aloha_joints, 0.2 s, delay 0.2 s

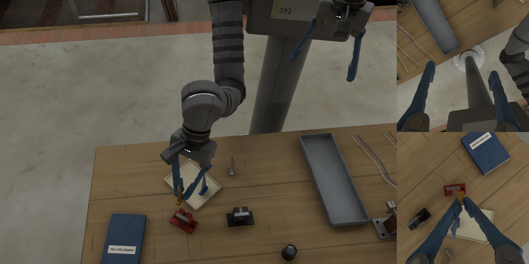R joints 35 -10 7 102 103 145 126, 620 -262 73, 38 -13 -91, -30 -95 0, 5. L joints 109 24 -80 121 -105 118 -142, 339 34 281, 0 0 -100, -38 -93 0, 124. Camera 954 -163 770, -60 -11 -79, -16 99 -1
[1.905, 0.425, -1.398, 2.115, -1.836, 2.051, -2.483, 1.00, 0.610, -0.173, 0.129, 1.782, 1.795, 2.523, 2.197, 0.04]

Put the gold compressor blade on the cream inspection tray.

[1.905, 0.425, -1.398, 2.115, -1.836, 2.052, -2.483, 1.00, 0.556, 0.000, 0.194, 1.908, 1.874, 2.801, 1.691, 0.00]
